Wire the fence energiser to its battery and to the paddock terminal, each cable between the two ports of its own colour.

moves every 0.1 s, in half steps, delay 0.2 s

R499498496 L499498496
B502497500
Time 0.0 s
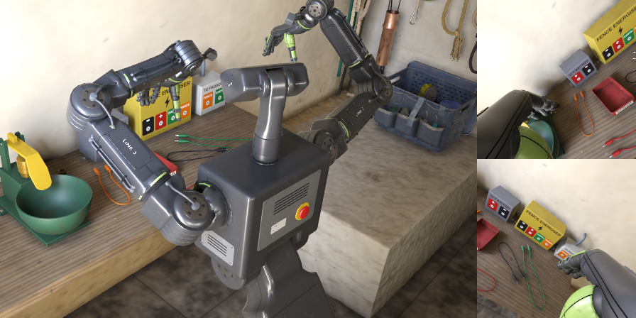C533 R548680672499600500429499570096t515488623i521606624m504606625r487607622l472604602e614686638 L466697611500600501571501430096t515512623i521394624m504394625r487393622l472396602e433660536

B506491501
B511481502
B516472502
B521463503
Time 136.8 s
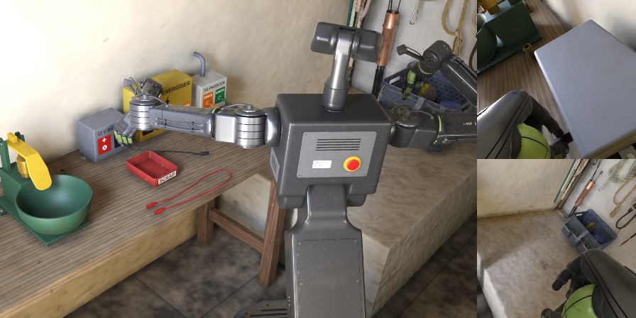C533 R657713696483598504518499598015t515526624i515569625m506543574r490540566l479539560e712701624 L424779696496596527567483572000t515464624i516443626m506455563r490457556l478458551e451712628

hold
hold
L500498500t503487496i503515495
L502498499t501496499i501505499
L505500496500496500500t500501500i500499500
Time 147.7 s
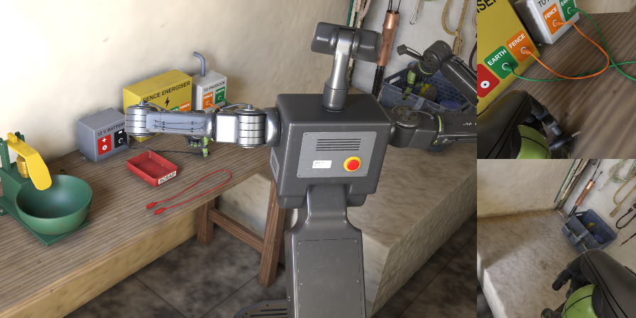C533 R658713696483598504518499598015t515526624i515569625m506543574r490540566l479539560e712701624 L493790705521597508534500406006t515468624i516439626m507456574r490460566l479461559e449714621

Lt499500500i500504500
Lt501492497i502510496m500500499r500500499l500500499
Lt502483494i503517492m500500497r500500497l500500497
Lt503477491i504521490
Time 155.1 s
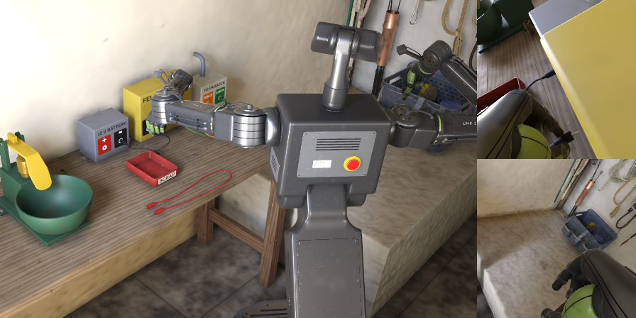C533 R657713697483598504518499598015t515526624i515569625m506543574r490540566l479539560e712701624 L448779717495596526564483575002t516465624i516442626m507455563r490457556l478458551e464718649

L500498500
L499498502t500493498l500500501
L497498505
L495498505
L493498506
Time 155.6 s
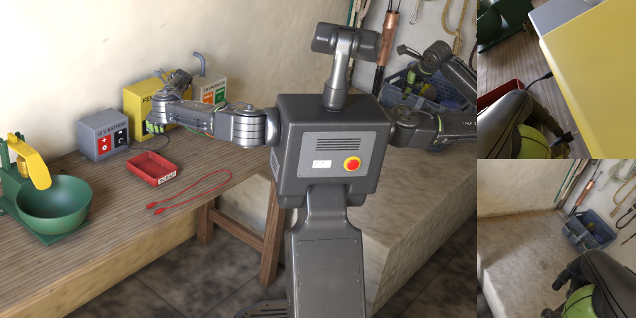C533 R657713697483598504518499598015t515526624i515569625m506543574r490540566l479539560e712701624 L448779718495596526564483575002t516465624i516442626m507455563r490457556l478458551e464718649

L491498507
L491498507
L495498504
L497498503
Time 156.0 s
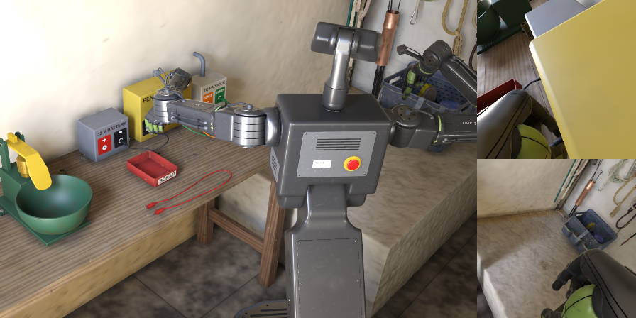C533 R657713697483598504518499598015t515526624i515569625m506543574r490540566l479539560e712701624 L446779719495596526564483575002t516465624i516442626m507455563r490457556l478458551e466718651

L496498501
hold
Lt500492497i501510496
Lt501490497i502512496
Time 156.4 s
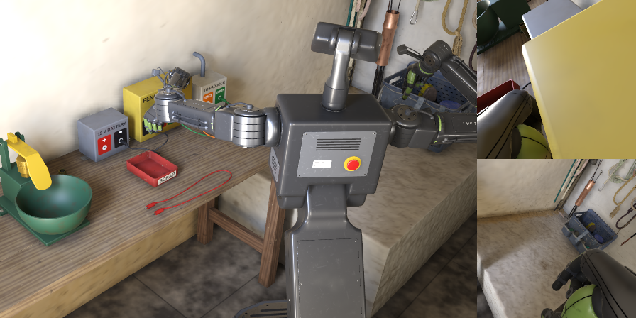C533 R658713696483598504518499598015t515526624i515569625m506543574r490540566l479539560e712701624 L445779720495596526564483575002t516465624i516442626m507455563r490457556l478458551e466718652

Lt501488496i502513495l501500500
Lt502485495i503516494
L498500501t502484494i503517493
L496500501
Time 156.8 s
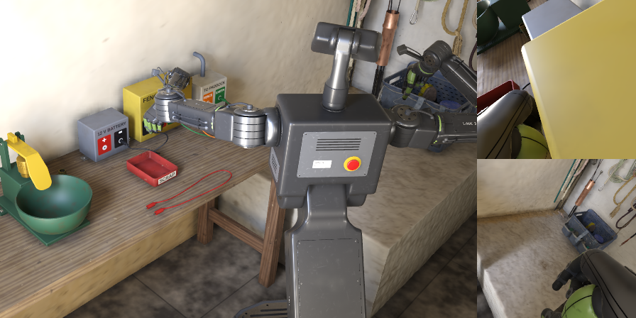C533 R658713697483598504518499598015t515526624i515569625m506543574r490540566l479539560e712701624 L445779720495596526564483575001t516465624i516442625m507455563r490457556l478458551e466718652

L495500504
L493498504
L493498504
hold
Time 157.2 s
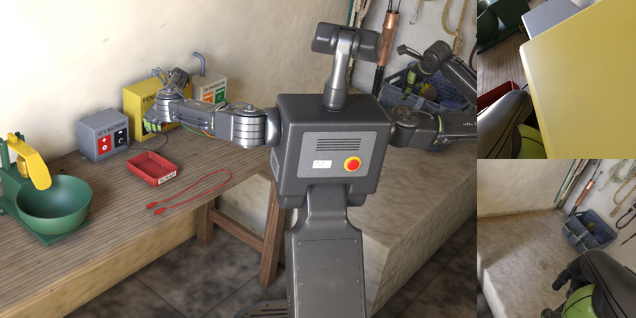C533 R658713696483598504518499598015t515526624i515569625m506543574r490540566l479539560e712701624 L445779721495596526564483575000t515464623i516443625m507455563r490457556l478458551e467718653

L495500504
hold
hold
hold
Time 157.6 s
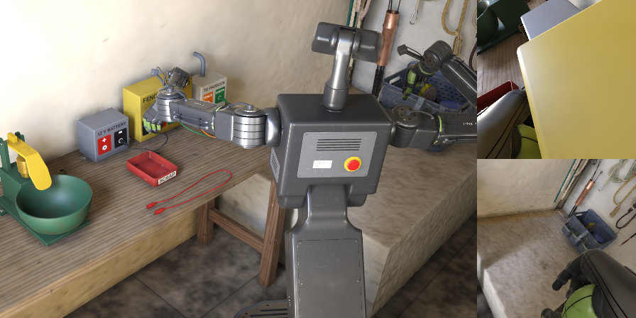C533 R658713696483598504518499598015t515526624i515569625m506543574r490540566l479539560e712701624 L445779721495596526564483575000t514464623i516442625m507455563r490457556l478458551e467718653

L500498500t502488496i502514495
L501498498t501495499i501506499
L505500495501498502500t500501500i500499500
L508502490502496501500t500503500i500497500
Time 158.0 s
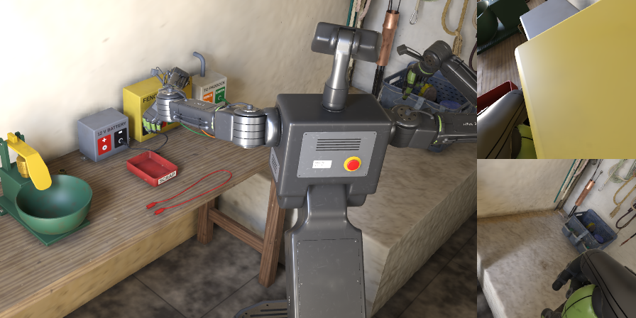C533 R658713696483598504518499598015t515526624i515569625m506543574r490540566l479539560e712701624 L444779721495596526564483575000t515464623i516442625m507455563r490457556l478458551e467718653

L514506484503492503500t500503499
L519506480504490505500
L516504481503492503500t500501500
L511502487502494501500i500498500m500500502r500501502l500501501
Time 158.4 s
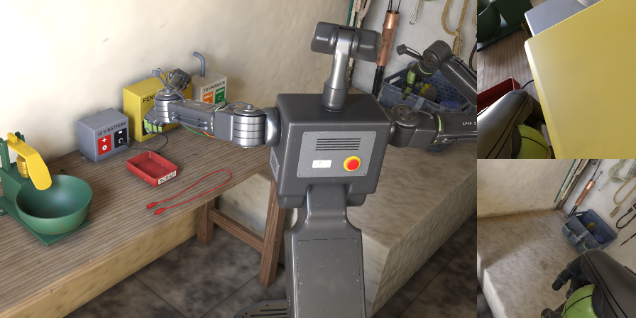C533 R657713697483599504518499598015t515526624i515569625m506543574r490540566l479539560e712701624 L446780720493596527562483577005t515467623i516439626m507455563r490457556l478458551e466718651

L504502493t500501501m500502504l500502503
Lt500501501i499498500m499502507r500502506l501502506
L499498498t500501501m499500505r500501504l500501504
Lm500499504l500500503
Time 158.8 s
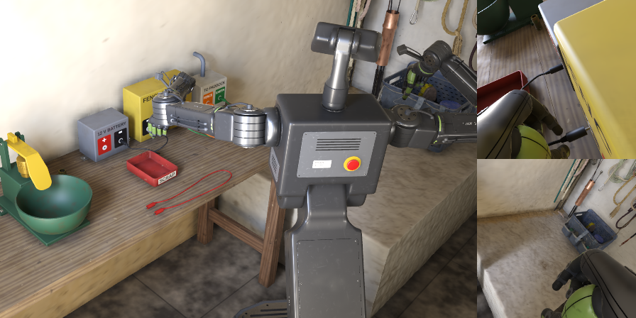C533 R658713696483598504518499598015t515526624i515569625m506543574r490540566l479539560e712701624 L449781717490595529559483579007t515468624i516438626m507455565r490458558l478459552e465719650

Lt500495500i501506500m500500505r500500505l501501503
Ll501501503
L499500498t500495500i501507500
Lt500496500i501507500r500500501
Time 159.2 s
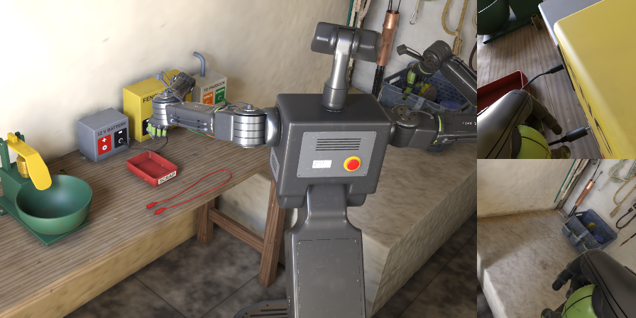C533 R657713697483598504518499598015t515526624i515569625m506543574r490540566l479539560e712701624 L449781717490595529559483579006t515468624i515438626m507456572r490459563l478460558e465719649

L499500498t500496500i501507499
Lt500495500
Lt501494498i501509497
Lt502481492i503521491m500500497r500500497l500499498
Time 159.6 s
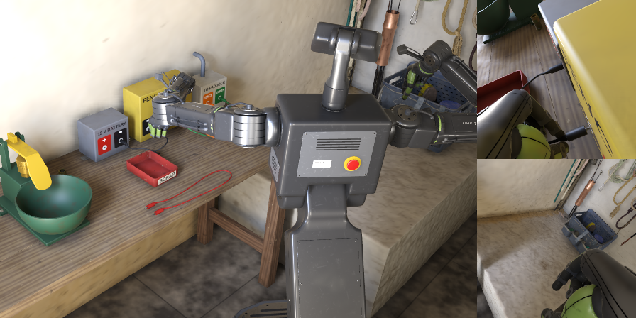C533 R657713697483598504518499598015t515526624i515569625m506543574r490540566l479539560e712701624 L449782717490595529559483579000t515463625i517446626m506456574r490460566l479461560e465720649

Lt504470485i506532483l501500497
L496498501t505467483i507534481m500500497r500500497l501500497
L495498505t505468484m500500497r500500497l501499497
L492496510502500501500t507471485i506528483m500500497r500500497l501500498
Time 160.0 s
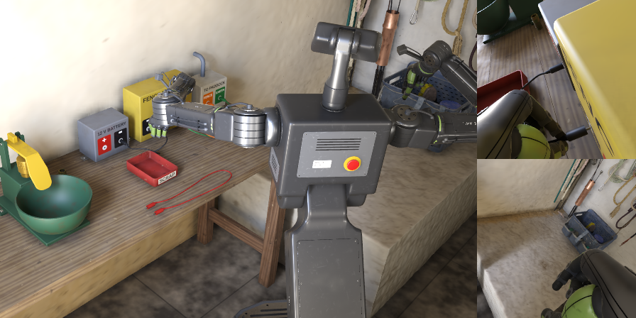C533 R658713696483598504518499598015t515526624i515569625m506543574r490540566l479539560e712701624 L449782717490595528559483579000t515460624i518450625m506456572r490460564l479461558e465720649

L490494515t508472486i506529482m500500497r500500497l500500498
L486494518m500500497r500500497l500500498
L485494521m500500497l500500498
L485494521m500500497r500499497l500499498
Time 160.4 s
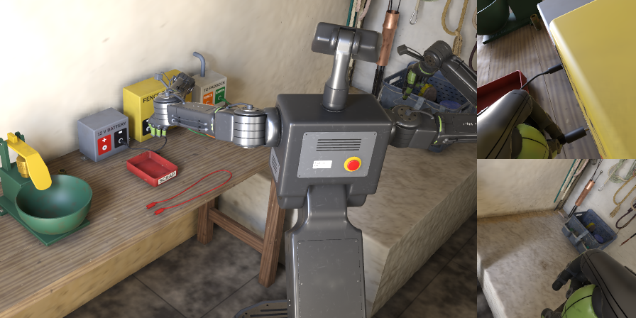C533 R658713696483598504518499598015t515526624i515569625m506543574r490540566l479539560e712701624 L448782718490595528559483579000t508455621i517453624m506456568r490460561l479460555e466720650

L482492524t511481490m500500497l500499498
L481490528t511482491m500500497
L477490531
L476490534m500500498r499499499l500499499
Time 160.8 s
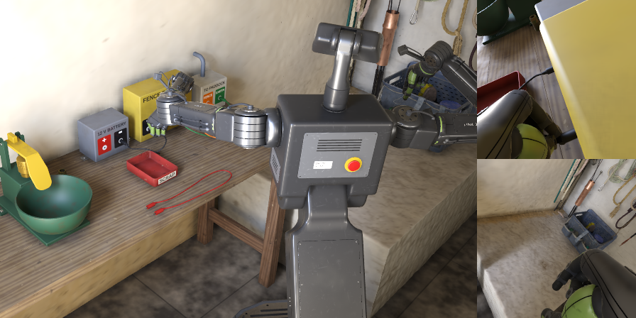C533 R658713696483598504518499598015t515526624i515569625m506543574r490540566l479539560e712701624 L447782718490596527558484579000t507447618i517453624m506455566r490459557l479460552e468720652

L474490534
hold
L495506505500500500500
hold
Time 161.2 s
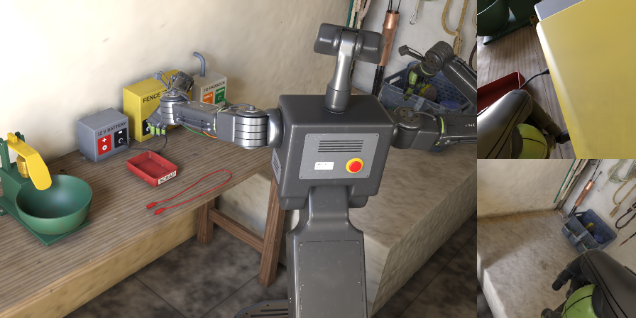C533 R658713695483598504518499598015t515526624i515569625m506543574r490540566l479539560e712701625 L447782719490596526558484580000t506445617i517452625m506453565r490458556l478458551e469720654

Lr500499499
hold
hold
L494494510r500499500
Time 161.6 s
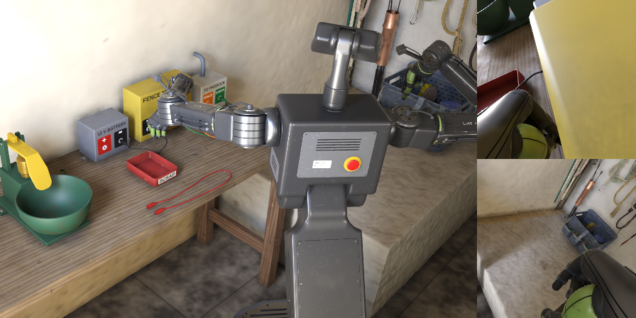C533 R657713697483599504518499598015t515526624i515569625m506543574r490540566l479539560e712701625 L447784719490596525558485580000t507446618i518455624m506454565r490458556l478458551e468721653

L496496507
L497496505
hold
L499494502
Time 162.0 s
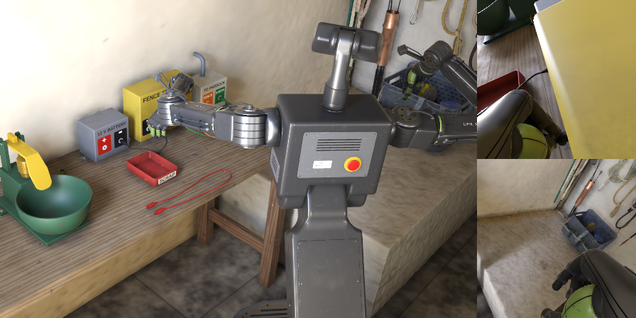C533 R658713696483598504518499598015t515526624i515569625m506543574r490540566l479539560e712701624 L447783718490596526558485580000t507446618i518455624m506454564r490457556l478458551e468721653

L501494502
L502496501
L502496499
L502494499t509491496i504519489m500501500r500501502l500501501
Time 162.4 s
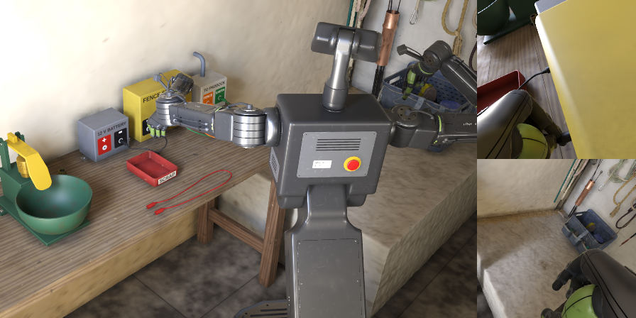C533 R658713696483598504518499598015t515526624i515569625m506543574r490540566l479539560e712701624 L447783718490596526558484580000t508446618i518455623m506454564r490457556l478458551e467721652

L504494499t508508503i500499499m500501503r500504504l501501503
L504494499t507521506i498483502m500502506r500502508l500501505
Lt507524506i497480502r500501505l501501504
Lt509525506i497478503m500500506r500500503l500501502
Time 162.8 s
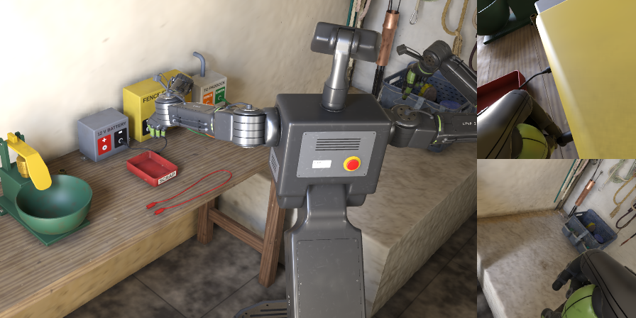C533 R657713697483599504518499598015t515526624i515569625m506543574r490540566l479539560e712701624 L447784718490596526558484580000t508447618i518456623m506454565r490459558l478459552e467721652

Lt506514503i498490502m500501504r500500502l500500502
L501496496t501502500i500499500m500501503r500500502l500500502
L504490493502502499500t499497499i500502500r500500502
L504486493504502501500m500500501r500500502l500500502
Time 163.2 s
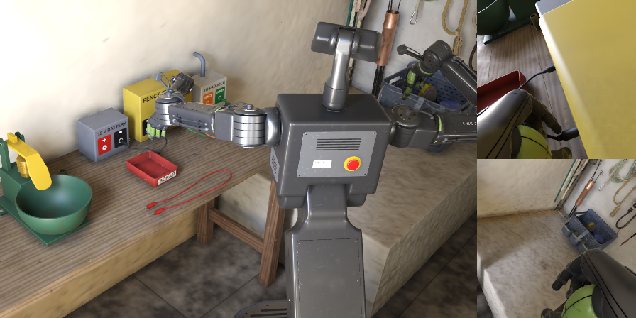C533 R658713697483598504518499598015t515526624i515569625m506543574r490540566l479539560e712701624 L448783718490596526558484580013t516473625i515435625m506456573r490460563l478460556e467721651

L504488493504502501500t499498500
L503492495l501500501
hold
Ll501501501
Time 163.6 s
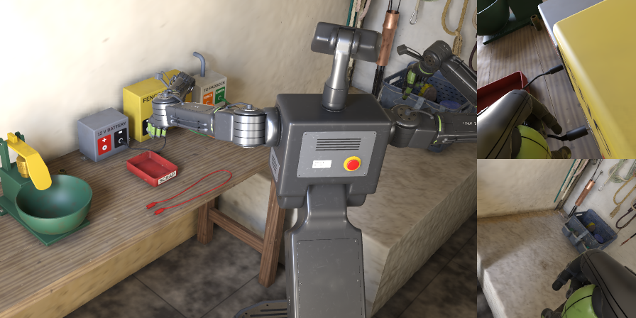C533 R657713696483598504518499598015t515526624i515569625m506543574r490540566l479539560e712701624 L449781717490595529559483579009t515470624i515436625m506457574r490460566l478460559e465720649

hold
L501498498t500495500i500504500
Li500505500
Lt500495500i501505500
Lt500495500i501505500
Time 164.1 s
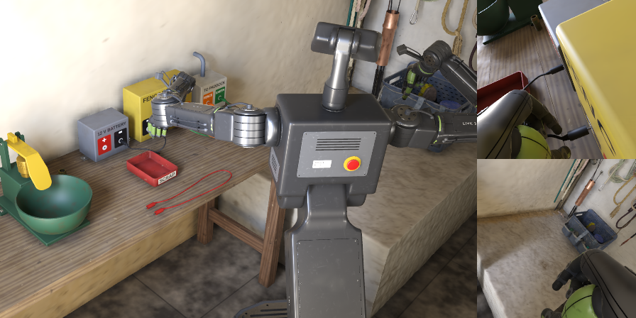C533 R657713697483598504518499598015t515526624i515569625m506543574r490540566l479539560e712701624 L449781717490595529559482579007t515469624i515437625m506456574r490460566l479461560e464720649

Lt500495500i501505500
Lt500495500i500505500
Lt500500499i500506500
Li501507499
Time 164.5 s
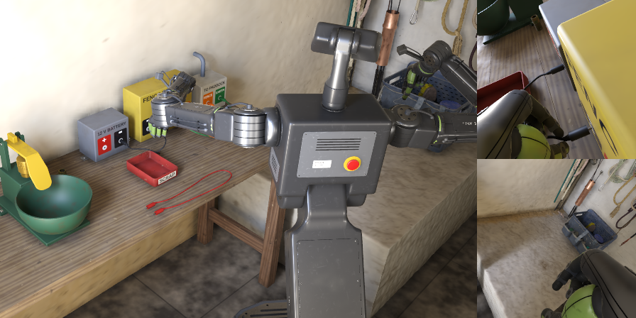C533 R657713696483598504518499598015t515526624i515569625m506543574r490540566l479539560e712701624 L449781717490595529559482579000t515463625i516443626m506456574r490460566l479461560e464720649

Li501508498
hold
Lt501489497i502512496m500500499r500500499l500500499
Lt502483494i503517493m500500497r500500497l500500497
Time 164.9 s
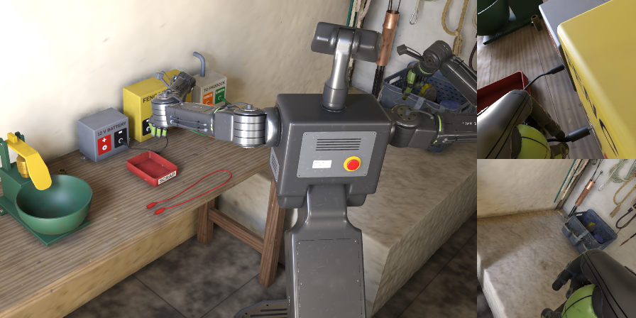C533 R657713697483598504518499598015t515526624i515569625m506543574r490540566l479539560e712701624 L449781717490595529559483579000t515464624i516446626m506456574r490460566l479461560e464720649

Ll501500497
Lt502483494i503517492m500500497r500500497
Lt503480492i503520490m500500497r500500497l501499497
Lt503477491i504523489m500500497
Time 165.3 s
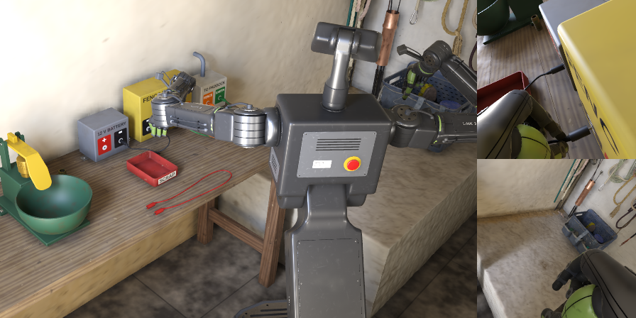C533 R658713697483598504518499598015t515526624i515569625m506543574r490540566l479539560e712701624 L449781717490595529559483579000t515462624i518449626m506456572r490460564l479461557e464720649

Lt503481493i504520491m500500497r500500497l500500498
Lt503481492i504521490m500500497r500500497l500500498
Lt504478490i505525487m500500497l500500498
L497498503t505475488i506528485m500500497r500499497l500499498
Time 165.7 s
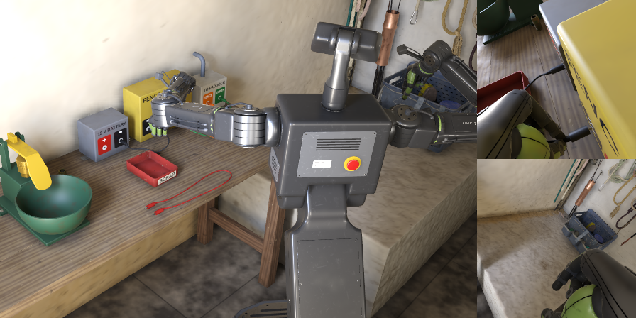C533 R657713697483598504518499598015t515526624i515569625m506543574r490540566l479539560e712701624 L449781717490595529559483579000t514459623i517450625m506456568r490460561l479460554e464720649

L495498505t505472486i506530482m500500497
L492496510t506471485i507532481m500499498l500499499
L489496513m500499498r500499499l500499499
L486496516
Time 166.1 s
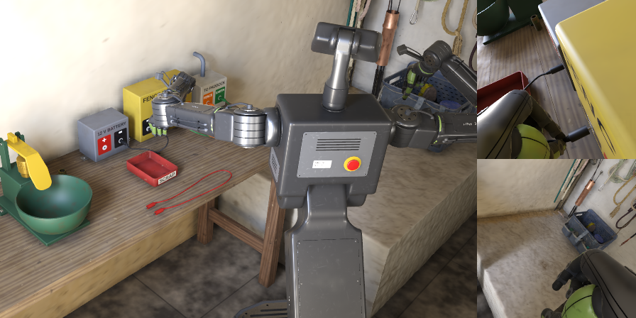C533 R658713696483598504518499598015t515526624i515569625m506543574r490540566l479539560e712701624 L449781717490595528559483578000t513458623i517450625m506456564r490459557l479460552e465720649

L484496519t508473486r499499499
L483496521r499499499
L481496522r500498499
L480494524t511476488
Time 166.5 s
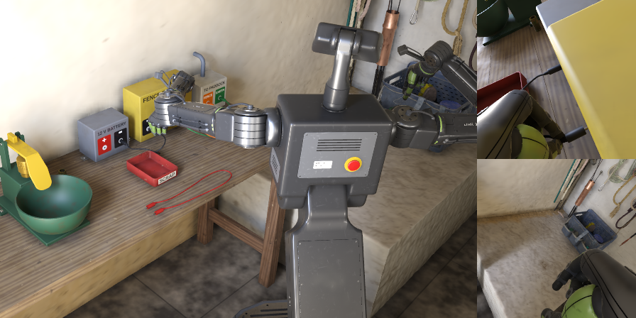C533 R658713696483598504518499598015t515526624i515569625m506543574r490540566l479539560e712701624 L448781718491596528559483579000t509455621i517449625m506455563r490458556l478459551e466720651

L478494527r500499500
L476494527
L474492528
hold
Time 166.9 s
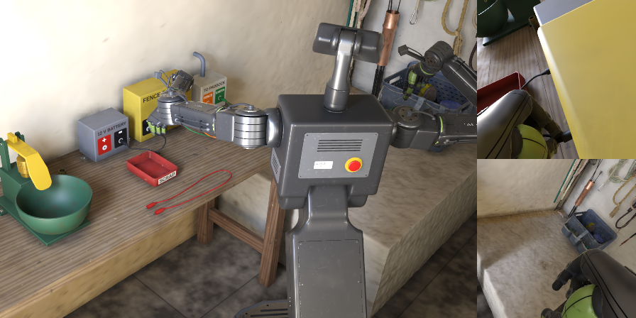C533 R658713695483598504518499598015t515526624i515569625m506543574r490540566l479539560e712701624 L448781719491596527559483579000t505452619i516448626m506455563r490457556l478458551e468720653

hold
Lt514479490
L474494526
L473494524
